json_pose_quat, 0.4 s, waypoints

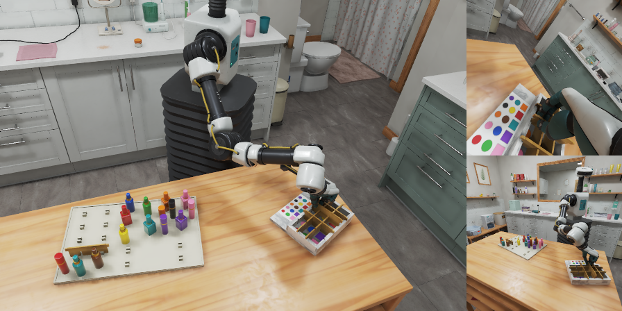R 529 -372 72, 7 1 -100, 41 91 4, 0, tips 15 40 124, 24 54 125, 6 54 125, -10 43 56, -22 42 51. Base. Camera 496 -1217 923, -24 73 -64, 93 35 6
{"arm": {"position": [0.529, -0.372, 0.072], "rotation": [0.031, 0.210, 0.977, 0.014], "gripper": 0.000, "thumb": [0.015, 0.040, 0.124], "index": [0.024, 0.054, 0.125], "middle": [0.006, 0.054, 0.125], "ring": [-0.010, 0.043, 0.056], "little": [-0.022, 0.042, 0.051]}, "base": [0.000, 0.000, 0.000]}

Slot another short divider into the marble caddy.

{"arm": {"position": [0.529, -0.372, 0.056], "rotation": [0.023, 0.211, 0.977, 0.018], "thumb": [0.017, 0.055, 0.118], "index": [0.022, 0.048, 0.123], "middle": [0.006, 0.046, 0.122], "ring": [-0.010, 0.042, 0.056]}}
